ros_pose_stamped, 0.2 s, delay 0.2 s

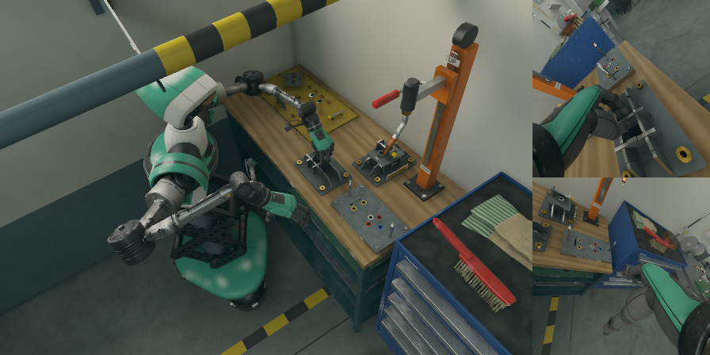R 420 -355 278, 0 0 -100, 100 0 0, 96, tips 15 -12 123, 21 106 124, 4 106 125, -13 107 122, -28 104 102. L 553 57 73, 3 -4 -100, -49 87 -5, 12, tips 15 -34 124, 24 -60 126, 6 -61 126, -10 -41 64, -22 -39 58. Base. Camera 503 -985 1217, -12 64 -76, 99 1 -15
right_pose: {position: {x: 0.4202, y: -0.3549, z: 0.2777}, orientation: {x: -0.707, y: -0.707, z: 0.000, w: 0.001}}
right_gripper: {position: 0.0960}
right_thumb: {thumb_x: 0.0149, thumb_y: -0.0120, thumb_z: 0.1231}
right_index: {index_x: 0.0211, index_y: 0.1056, index_z: 0.1242}
right_middle: {middle_x: 0.0039, middle_y: 0.1063, middle_z: 0.1253}
right_ring: {ring_x: -0.0126, ring_y: 0.1067, ring_z: 0.1216}
right_little: {little_x: -0.0282, little_y: 0.1043, little_z: 0.1022}
left_pose: {position: {x: 0.5529, y: 0.0571, z: 0.0728}, orientation: {x: -0.251, y: 0.968, z: -0.023, w: 0.010}}
left_gripper: {position: 0.0119}
left_thumb: {thumb_x: 0.0155, thumb_y: -0.0336, thumb_z: 0.1244}
left_index: {index_x: 0.0238, index_y: -0.0604, index_z: 0.1255}
left_middle: {middle_x: 0.0063, middle_y: -0.0607, middle_z: 0.1257}
left_ring: {ring_x: -0.0097, ring_y: -0.0409, ring_z: 0.0641}
left_little: {little_x: -0.0216, little_y: -0.0392, little_z: 0.0582}
base: {forward: 0.0000, left: 0.0000, turn_left: 0.000}

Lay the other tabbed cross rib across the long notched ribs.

right_pose: {position: {x: 0.4201, y: -0.3549, z: 0.2779}, orientation: {x: -0.707, y: -0.707, z: 0.000, w: 0.000}}
left_pose: {position: {x: 0.5322, y: 0.1142, z: 0.1256}, orientation: {x: -0.339, y: 0.940, z: -0.019, w: 0.009}}
left_gripper: {position: 0.0152}
left_thumb: {thumb_x: 0.0155, thumb_y: -0.0316, thumb_z: 0.1244}
left_index: {index_x: 0.0238, index_y: -0.0624, index_z: 0.1255}
left_middle: {middle_x: 0.0063, middle_y: -0.0620, middle_z: 0.1257}
left_ring: {ring_x: -0.0097, ring_y: -0.0408, ring_z: 0.0658}
left_little: {little_x: -0.0213, little_y: -0.0391, little_z: 0.0590}
base: {forward: 0.0002, left: 0.0000, turn_left: 0.000}
